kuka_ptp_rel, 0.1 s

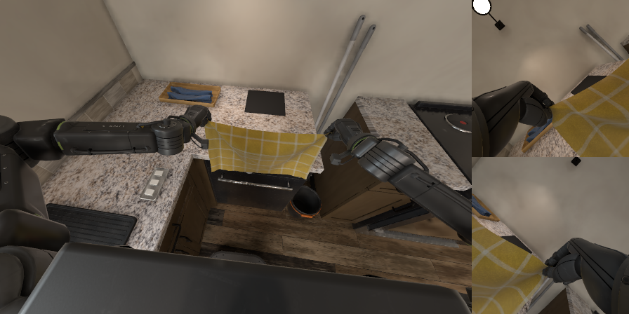R joints 17 69 -27 132 15 -50 60, 519 -262 1162, 52 6 -85, 84 9 53, 0, tips 14 39 104, 19 44 106, 5 39 104, -10 39 102, -24 40 92. L joints 87 59 -104 130 7 -59 91, 537 148 1162, 51 -10 -85, -84 16 -52, 0, tips 11 -50 97, 18 -43 104, 2 -45 104, -10 -41 102, -23 -43 92. Torso joints 883. Base. Head 6 54. Camera 126 7 1543, 58 6 -81, 10 -100 0

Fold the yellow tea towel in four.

R: PTP_REL {A1 1.61, A2 -0.83, A3 -0.82, A4 -1.31, A5 1.44, A6 -0.08, A7 -1.48}
L: PTP_REL {A1 -0.04, A2 -0.43, A3 0.08, A4 -0.99, A5 0.14, A6 0.57, A7 -0.06}
